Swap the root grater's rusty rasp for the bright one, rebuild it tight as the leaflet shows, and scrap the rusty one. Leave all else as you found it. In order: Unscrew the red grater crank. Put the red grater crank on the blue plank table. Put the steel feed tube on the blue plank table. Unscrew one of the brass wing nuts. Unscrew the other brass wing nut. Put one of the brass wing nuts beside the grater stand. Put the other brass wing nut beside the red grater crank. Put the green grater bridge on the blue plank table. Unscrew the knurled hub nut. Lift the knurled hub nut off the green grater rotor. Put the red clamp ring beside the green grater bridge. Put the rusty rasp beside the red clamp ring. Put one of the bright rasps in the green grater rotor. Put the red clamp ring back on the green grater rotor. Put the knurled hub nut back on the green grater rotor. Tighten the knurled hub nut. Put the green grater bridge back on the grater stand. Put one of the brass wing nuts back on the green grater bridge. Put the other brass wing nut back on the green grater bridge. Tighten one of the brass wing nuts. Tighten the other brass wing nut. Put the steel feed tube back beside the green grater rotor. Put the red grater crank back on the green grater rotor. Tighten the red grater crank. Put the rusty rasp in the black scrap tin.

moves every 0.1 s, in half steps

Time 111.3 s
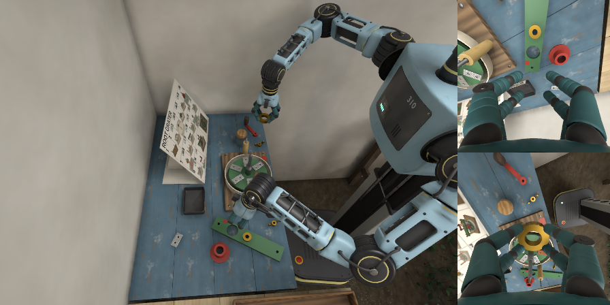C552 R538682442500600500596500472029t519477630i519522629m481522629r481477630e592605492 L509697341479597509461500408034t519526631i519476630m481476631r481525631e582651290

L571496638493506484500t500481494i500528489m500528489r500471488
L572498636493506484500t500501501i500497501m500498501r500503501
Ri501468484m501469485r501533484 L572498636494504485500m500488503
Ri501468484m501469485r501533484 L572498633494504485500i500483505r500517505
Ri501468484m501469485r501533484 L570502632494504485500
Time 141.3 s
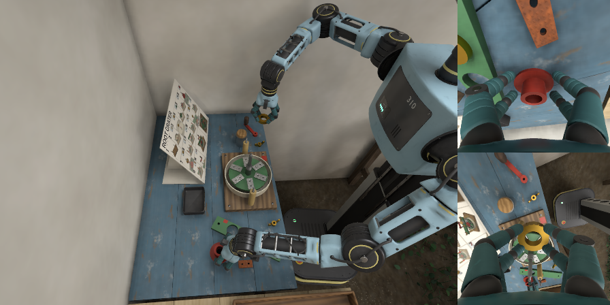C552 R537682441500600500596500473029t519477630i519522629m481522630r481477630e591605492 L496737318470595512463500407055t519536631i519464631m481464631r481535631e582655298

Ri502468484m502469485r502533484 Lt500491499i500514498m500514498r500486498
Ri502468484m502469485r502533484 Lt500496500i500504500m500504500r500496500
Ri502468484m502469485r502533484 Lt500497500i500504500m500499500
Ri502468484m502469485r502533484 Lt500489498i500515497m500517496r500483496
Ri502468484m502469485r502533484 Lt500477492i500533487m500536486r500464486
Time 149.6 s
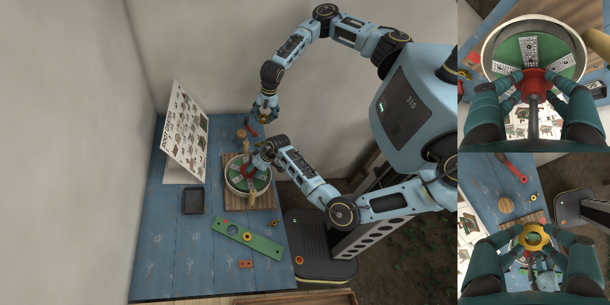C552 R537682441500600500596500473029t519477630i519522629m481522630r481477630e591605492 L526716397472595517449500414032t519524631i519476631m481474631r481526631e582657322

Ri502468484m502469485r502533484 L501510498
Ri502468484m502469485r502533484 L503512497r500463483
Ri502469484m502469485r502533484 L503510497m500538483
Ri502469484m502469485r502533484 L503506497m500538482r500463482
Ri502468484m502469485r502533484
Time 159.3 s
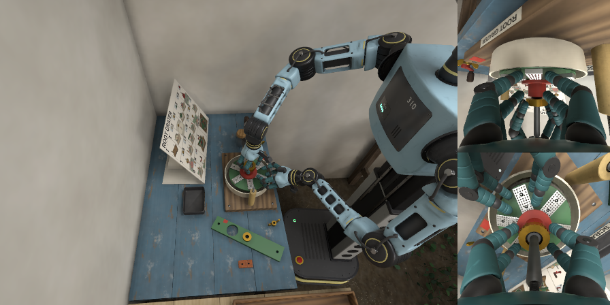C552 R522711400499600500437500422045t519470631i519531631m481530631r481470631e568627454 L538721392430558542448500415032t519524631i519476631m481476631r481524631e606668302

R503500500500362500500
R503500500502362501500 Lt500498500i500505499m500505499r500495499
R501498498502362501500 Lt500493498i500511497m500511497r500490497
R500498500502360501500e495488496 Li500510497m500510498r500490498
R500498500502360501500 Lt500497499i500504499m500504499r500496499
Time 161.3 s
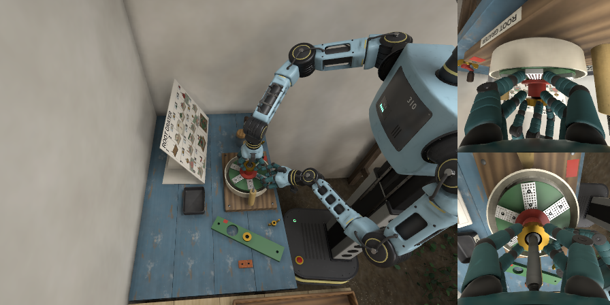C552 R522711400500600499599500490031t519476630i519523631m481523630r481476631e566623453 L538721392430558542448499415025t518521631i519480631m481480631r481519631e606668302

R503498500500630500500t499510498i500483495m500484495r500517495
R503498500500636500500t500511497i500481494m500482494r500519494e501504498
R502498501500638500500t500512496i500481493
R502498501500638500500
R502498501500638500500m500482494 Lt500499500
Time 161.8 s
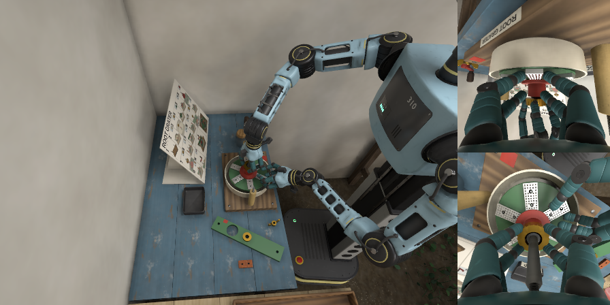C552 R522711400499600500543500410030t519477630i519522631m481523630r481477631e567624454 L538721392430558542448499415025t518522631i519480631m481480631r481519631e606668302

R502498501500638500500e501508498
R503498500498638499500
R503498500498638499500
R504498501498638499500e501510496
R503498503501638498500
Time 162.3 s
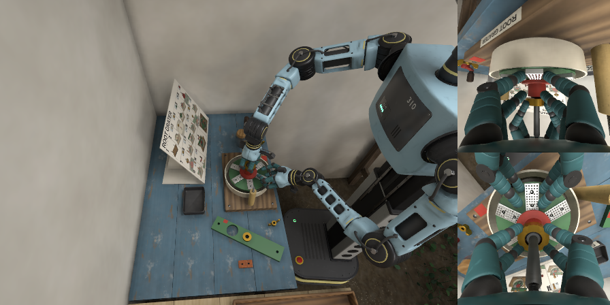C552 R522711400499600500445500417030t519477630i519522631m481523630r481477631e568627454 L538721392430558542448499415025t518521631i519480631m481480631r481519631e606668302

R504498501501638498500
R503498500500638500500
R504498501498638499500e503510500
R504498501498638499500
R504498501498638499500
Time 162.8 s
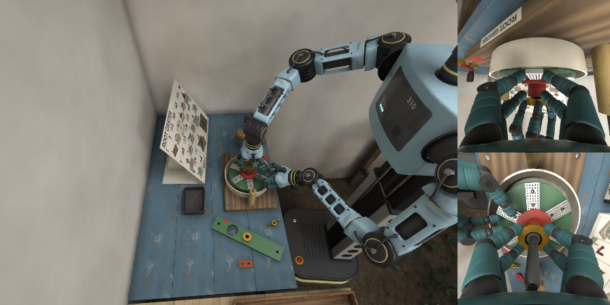C552 R522711400500600501400500505030t519477630i519522631m481523630r481477631e569629454 L538721392430558542448499415025t518521631i519480631m481480631r481519631e606668302

R503498500500638500500
R503498500500638500500e505514497
R503498500498638499500
R503498500498638499500e506510499
R503498500498638499500t499511497r501520493
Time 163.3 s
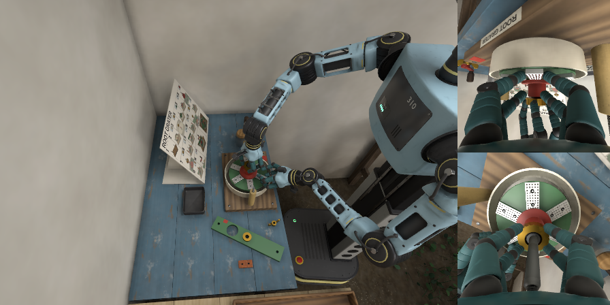C552 R522711400500600500454500589029t519477630i519522631m481523630r481477631e570632454 L538721392430558542448499415025t518521631i519480631m481480631r481519631e606668302

R503498500500632500500
R503498500500622500500t499510498i501482494m501482494r501519494e506512499
R503498500500596500500t500505499i500491498m500491498r500509498
R503498500499562502500t501500500i500501500m500501500r500499500
R503498500499510502500t500498500i500502500m500502500r500498500
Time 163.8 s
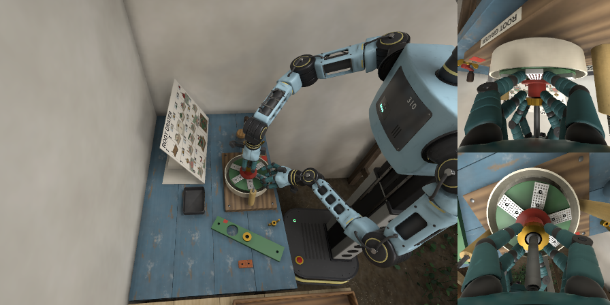C552 R522711400500600500525500597032t520475631i519524631m481524631r481475631e571634454 L538721392430558542448499415025t518521631i519481631m481480631r481519631e606668302

R503498500500456500500t500496500i500504500m500504500r500496500
R503500500500410500500t499494500i500506500m500506500r500495500e493488496
R503500500500382500500t499494500i500506500m500506500r500495500
R501498498500368500500t499497500i500504500m500504500r500497500
R503498500500362500500
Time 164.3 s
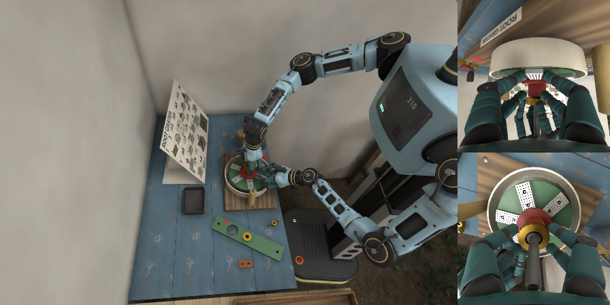C552 R522711400500600500455500589045t518469631i519530631m481530631r481470631e570632454 L538721392430558542448500415025t518521631i519480631m481480631r481519631e606668302

R500498500500360500500e491484495
R502500501500360500500
R502498501500360500500
R503498500500362500500
R502498501500362500500e493486496
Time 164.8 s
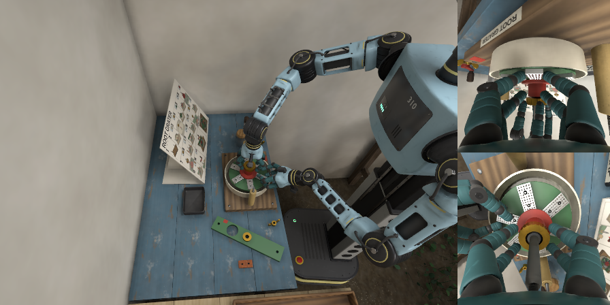C552 R522711400500600500400500505045t518469631i519530631m481531631r481469631e569630454 L538721392430558542448500415025t518521631i519480631m481480631r481519631e606668302

R503500500500362500500
R500498500500360500500
R501498498500360500500e494490495
R503498500502360501500
R503500500502362501500
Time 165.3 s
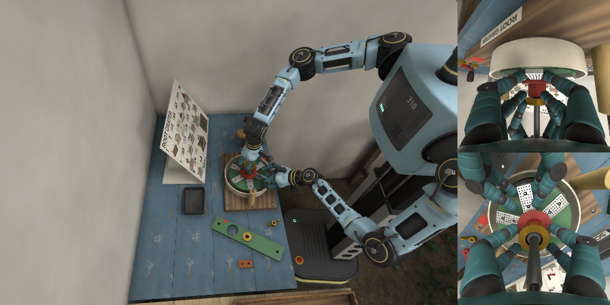C552 R522711400499600501446500416045t518469631i519531631m481531631r481469631e568627454 L538721392430558542448500415025t518521631i519480631m481480631r481519631e606668302

R503500500500362500500e496486499
R503500500500362500500
R502498501500360500500
R500498500500360500500
R501498498500360500500e495492493
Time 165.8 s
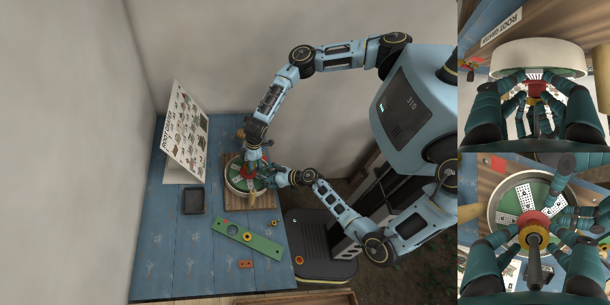C552 R522711400499600500545500411045t518469631i519531631m481531631r481469631e567625454 L538721392430558542448500415025t518521631i519480631m481480631r481519631e606668302

R503498500502362501500
R503498500502362501500
R503498500502360501500t500501500i500499500m500499500r500501500
R501500498500366500500t500511500i500490500m500489500r500510500e497492495
R500500500500376500500t500503500i500494499m500495500r500506499
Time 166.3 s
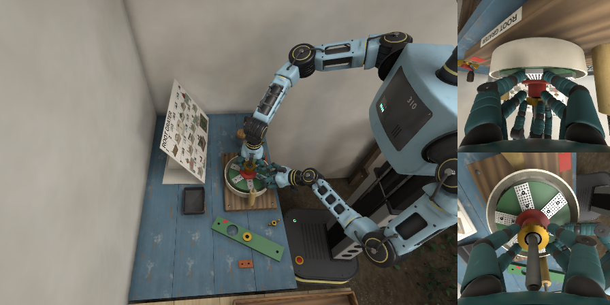C552 R522711400500600500600500493036t518474631i519526631m481526631r481474631e566624453 L538721392430558542448500415025t518521631i519480631m481480631r481519631e606668302

R502500501500408500500t500504500i500496500m500496500r500505500
R503498500500446500500i500499500
Rt500507499i500491498m500491498r500509498
Rt500511497i500483495m500484495r500517495
Rt500513496i500479493m500480493r500521493
hold
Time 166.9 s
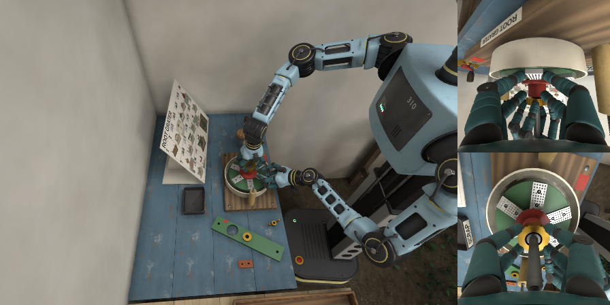C552 R522712400500600500597500525031t519477630i519523631m481523630r481476631e566623453 L538721392430558542448500415025t518521631i519480631m481480631r481519631e606668302

R503498500500522500500
R503498500500556500500m500482494
R503498500500592500500e502500501
R503498500500618500500
R503498500500630500500
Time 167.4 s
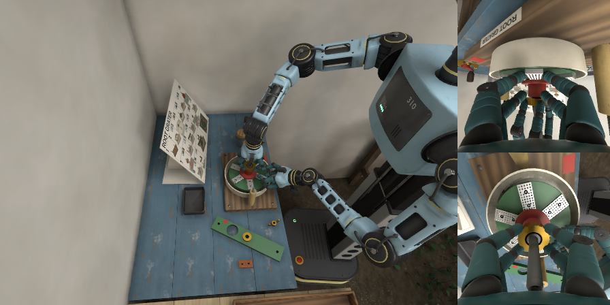C552 R522712400500600500598500481030t519477630i519523631m481523630r481476631e566623453 L538721392430558542448499415025t518521631i519480631m481480631r481519631e606668302

R503498500500636500500
R503498500500638500500e503506500
R503498500500638500500
R502498501500638500500
R502498501500638500500e503506500
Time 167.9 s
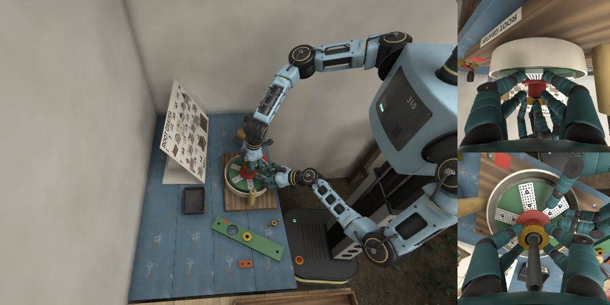C552 R522712400499600500534501406030t519477630i519523631m481523630r481476631e567625453 L538721392430558542448500415024t518521631i519480631m481480631r481519631e606668302

R503498500498638499500
R503498500498638499500
R503498500498638499500
R502498501500638500500e503508497
R503498500500638500500
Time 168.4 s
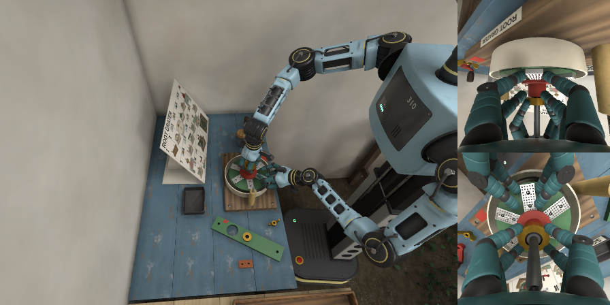C552 R522712400499600500436500423030t519477630i519523631m481523630r481476631e568627454 L538721392430558542448499415024t518521631i519480631m481480631r481519631e606668302

R503498500500638500500
R503498500498638499500e503510500
R504498501498638499500
R503498500498638499500
R503498500498638499500
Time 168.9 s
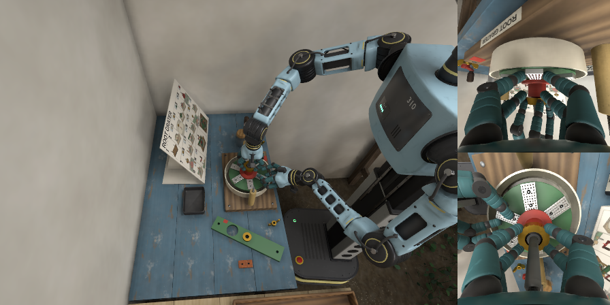C552 R522712400500600501401500515030t519477630i519523631m481523630r481477631e569630454 L538721392430558542448499415024t518521631i519481631m481480631r481519631e606668302

R503498500498638499500e506510499
R504498501498638499500
R503498500500638500500
R503498500500638500500
R503498500500632500500e506512499
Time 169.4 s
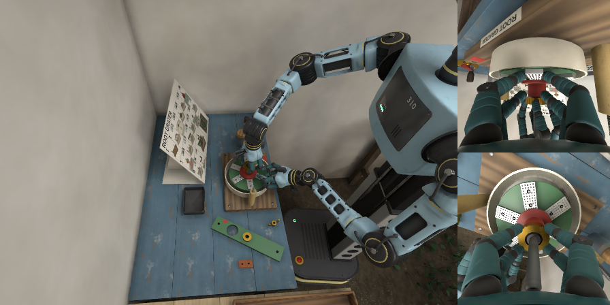C552 R522712400500600501463500593030t519477630i519523631m481523630r481476631e570633454 L538721392430558542448499415024t518521631i519480631m481480631r481519631e606668302

R503498500498624499500t500511497i500482494m500483495r500519494
R503498500498596499500t500505499i500491498m500492498r500509498
R503498500500562500500t500499500i500501500m500501500r500499500
R503498500500508500500t500498500i500502500m500502500r500498500
R503498500500456500500t500496500i500504500m500504500r500496500
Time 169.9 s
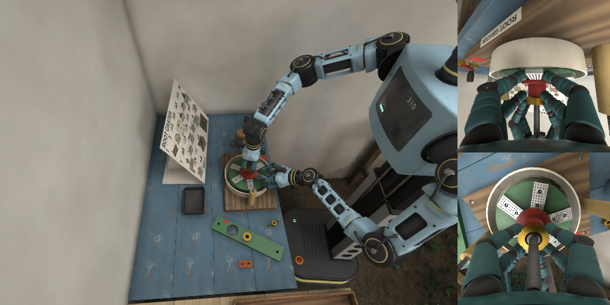C552 R522712400500600500525500597034t519475631i519525631m481525631r481474631e571635454 L538721392430558542448499415024t518521631i519480631m481480631r481519631e606668302

R503498500499410502500t500495500i500506500m500505500r500495500e493486499
R502500501499382502500t500495500i500506500m500505500r500495500
R502498501500368500500t500497500i500503500r500497500
R502500501500362500500r500499500
R503498500500360500500e490484497
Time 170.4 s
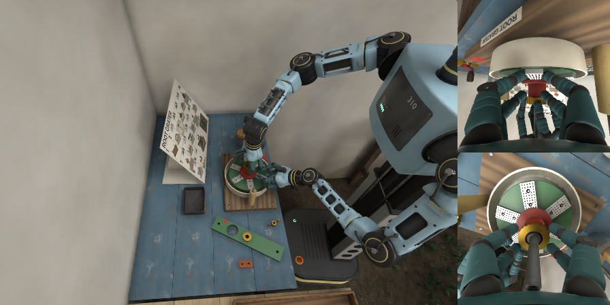C552 R522712400500600500446500584045t519469631i519531631m481530631r481470631e570632454 L538721392430558542448500415024t518521631i519480631m481480631r481519631e606668302

R501500498500360500500
R501498498500362500500
R500498500500362500500
R503498500500362500500e494486498
R502500501500360500500
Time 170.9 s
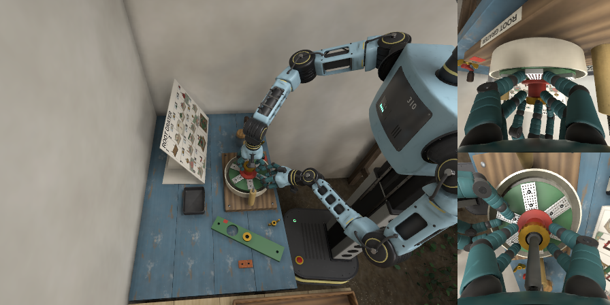C552 R522712400500600501400500495045t519469631i519531631m481530631r481470631e569629454 L538721392430558542448500415024t518521631i519480631m481480631r481519631e606668302

R502498501499360502500
R503500500500360500500
R503498500502362501500e494486498
R503500500502362501500
R500498500500362500500
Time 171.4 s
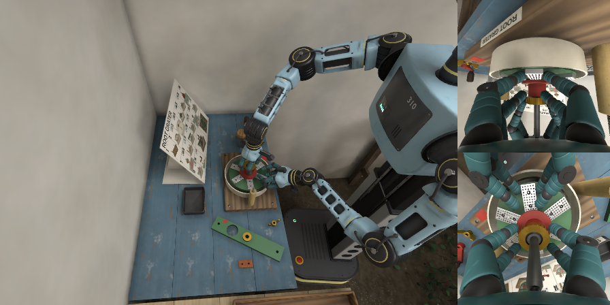C552 R522712400499600500454500411045t519469631i519531631m481530631r481470631e568626454 L538721392430558542448499415024t518521631i519480631m481480631r481519631e606668302

R503500500500360500500
R500498500500360500500e495488496
R503498500502360501500
R501498498502362501500
R503500500502362501500
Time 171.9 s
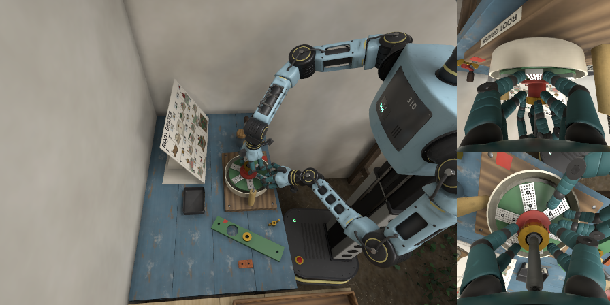C552 R522712400499600500554500416045t519469631i519531631m481530631r481470631e567624453 L538721392430558542448499415024t518521631i519480631m481480631r481519631e606668302

R503500500500360500500e497492495
R502498501500360500500t500501500i500499500m500500501r500501500
R501498498500366500500t500511500i500489500m500490500r500510500
R502500501502376501500t500503500i500494500m500494500r500506499
R503500500502408501500t500504500i500496500r500505500
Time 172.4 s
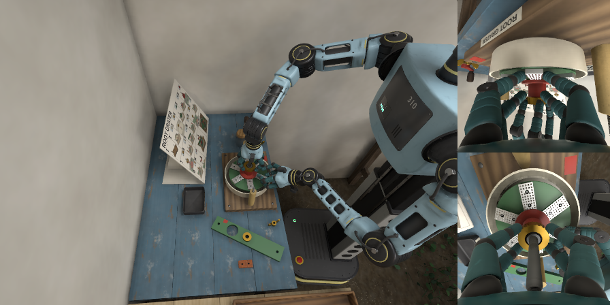C552 R522712400500600500600500502034t519475631i519525631m481525631r481474631e566623453 L538721392430558542448500415024t518521631i519480631m481480631r481519631e606667302

R503500500500448500500i500498500m500498500
R503498500500480500500t500507499i500491498m500491498r500511498
Rt500512497i500483495m500484495r500518494
Rt500513496i500480493m500481494r500521493
hold
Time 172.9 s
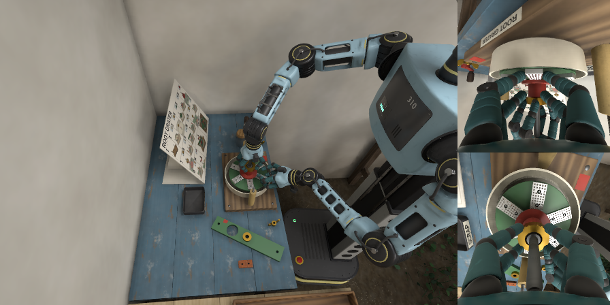C552 R522712400500600500597500525030t519477630i519523631m481523631r481476631e566623453 L538721392430558542448500415024t518521631i519480631m481480631r481519631e606667302

R503498500500520500500m500482494e497496497
R503498500500548500500
R503498500500580500500
R502498501500602500500
R502498501500614500500e501504498
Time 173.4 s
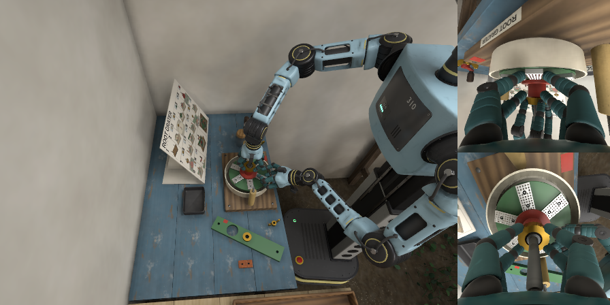C552 R522712400500600500597500477029t519477630i519523631m481523631r481477631e566623453 L538721392430558542448499415024t518521631i519480631m481480631r481519631e606668302

R502498501500618500500
R503498500500620500500
R503498500500620500500
R503498500500620500500e501506498
R503498500500620500500
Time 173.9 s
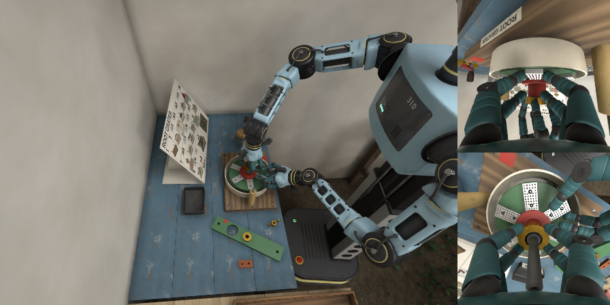C552 R522712400499600500543501410029t519477630i519523631m481523631r481477631e567625453 L538721392430558542448500415024t518521631i519480631m481480631r481519631e606668302

R503498500500620500500
R503498500498620499500e503506500
R502498501498620499500
R502498501500620500500
R503498500500620500500
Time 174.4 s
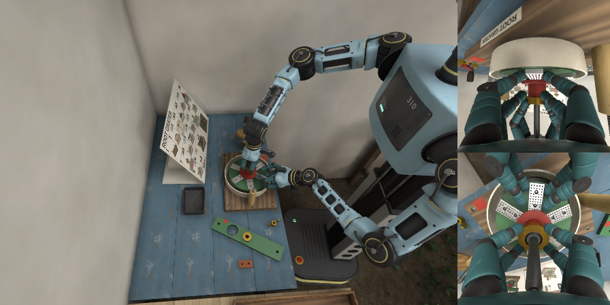C552 R522712400499600500456500410029t519477630i519523631m481523631r481477631e568626453 L538721392430558542448500415024t518521631i519480631m481480631r481519631e606668302

R503498500500620500500e504506501
R504498501498620499500
R503498500498620499500
R503498500500620500500
R503498500500620500500e503508497
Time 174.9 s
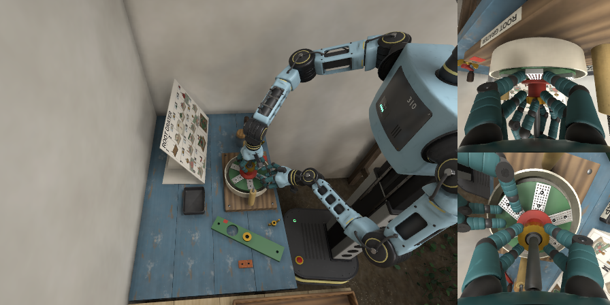C552 R522712400499600501402500479029t519477630i519523631m481523631r481477631e569629454 L538721392430558542448499415024t518521631i519481631m481480631r481519631e606668302

R504498501500620500500
R503498500498620499500
R503498500498620499500
R503498500498620499500e503508500
R504498501500620500500
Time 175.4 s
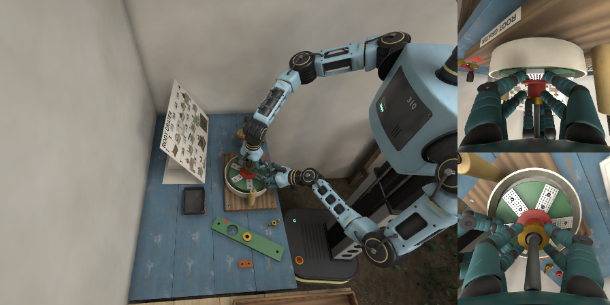C552 R522712400500600501423500563029t519478630i519523631m481523631r481477631e570631454 L537721392430558542448499415025t518522631i519481630m481480631r481519631e606668302

R503498500500622500500
R503498500498622499500
R503498503500496500500 L503498503500500500500
R505498504 L506498505
Rt499508498i501485495m501479493r501520493
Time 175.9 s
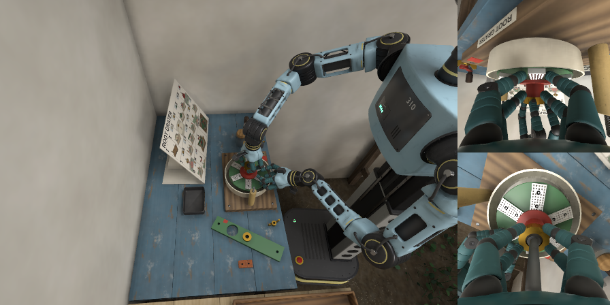C552 R522712399500600501442499581025t520480629i519521630m481525631r481476631e570632454 L537721391430558542448499415025t518523632i519481631m481480631r481519631e606668301

hold
R503500503
hold
R503500503500510500500
R503500503500522500500e497496497
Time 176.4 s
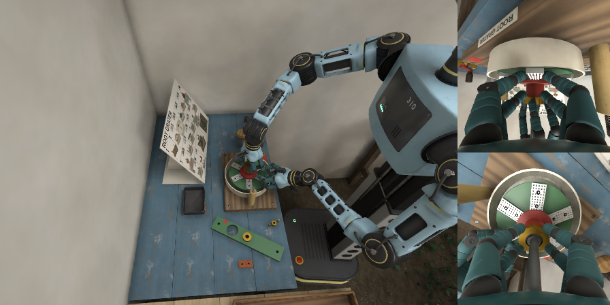C552 R522712399500600500442500582025t519480630i519521630m481525631r481476631e570632454 L537721391430558542448499414025t518522631i519481631m481480631r481519631e606668302

R503500503500534500500
R505500504503540500500 Lt500502499i500495500m500496500r500505500
R505500504501542498500
R505500504500544500500
R503498503500498500500 L503498503500500500500t500494499
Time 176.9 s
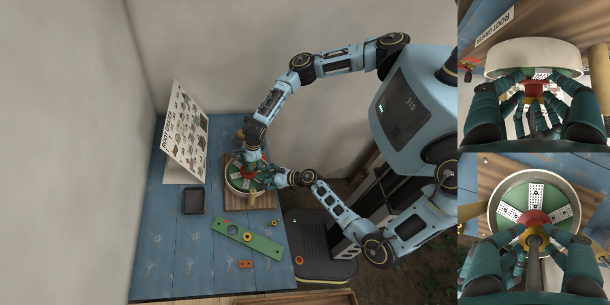C552 R522712399500600501466500594024t519480630i519520630m481526631r481476631e570632454 L536721391430558541448498414039t518532632i519476631m481477631r481523631e606668301

Lt501490498
Lt501489498
Lt501490498
Lt500490498
Ri500485494
Rt500506498i500488496m500483495r500517495 Lt500490498
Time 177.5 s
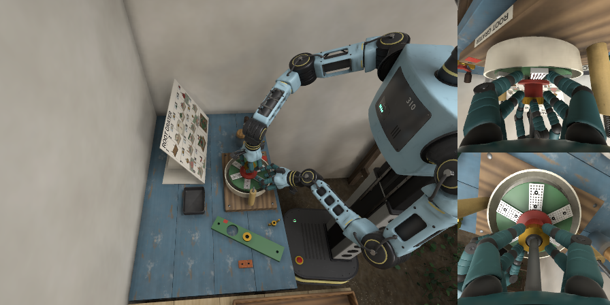C552 R522712399500600501457499590024t519480630i519520630m481526631r481476631e570632454 L536721391430558541448498414034t519526631i519476631m481477631r481524631e605668301

Rt500498500i500498499m500493498r500506498
Rt499491501i500508501m500502500r500496500
Rt499490501i500510501m500505500r500494500
Rt499490501i500511501m500505500r500494500 Lt500492499
Rt500495501i500507500r500496500 Lt500497500
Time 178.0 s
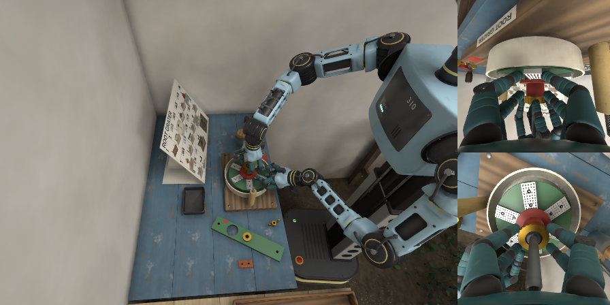C552 R522712400500600501458499591043t518470631i519529631m481529631r481471631e570632454 L537721391430558542448499414026t519518630i519476631m481477631r481524631e605668301

Rt500499500i500502500m500501500r500499500 Lt500499500
Lt500501500
Lt499502500
Lt499504501i500500501m500499500r500501500
L503490500t500506501i500499501m500497500r500502500
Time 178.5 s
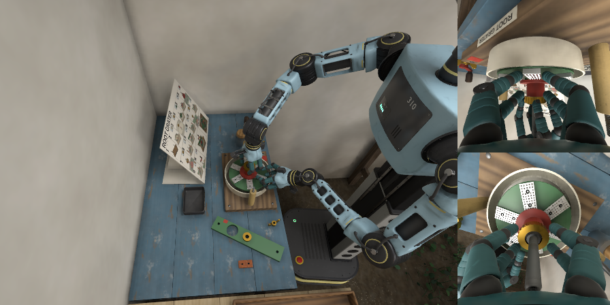C552 R522712400500600501458499591046t518469631i519531631m481531631r481469631e570632454 L537721391430558542448499414029t518521631i519475631m481476631r481524631e605668301

R503498500 L505476497t500506501
R503476500 L515466491i500499500
R503444500 L528464484
R503410500 L530454483
R503390500e490452525 L520436488500500500500
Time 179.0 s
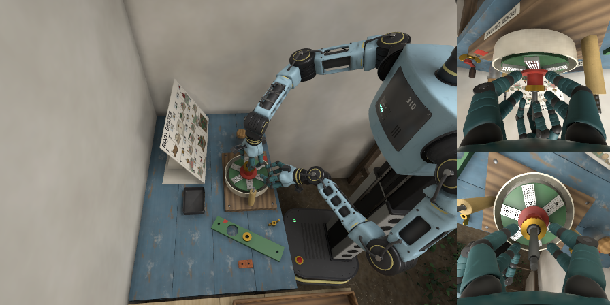C552 R522702400500600501458499591046t518469631i519531631m481531631r481469631e570630456 L541713389430558541448499414035t518526631i519474631m481474631r481526631e607667297

R507396514500480500500e492450532 L502420481497498495500
R513416529500450500500t500502500i500498500m500498500r500503500e500454541 L488410470492498488500t500502500i500498500m500498500r500502500
R519454549501416498500t500508500i500492500m500492500r500508500e514468553 L475416446485496477500t500514500i500486500m500487500r500514500
R525488564501392498500t500504500i500493499m500493499r500507499e523480557 L465428420479496465500t500518500i500482500m500483500r500518500
R527516574501378498500t500505500i500495500m500495500r500505500e528492557 L457450395474494456500
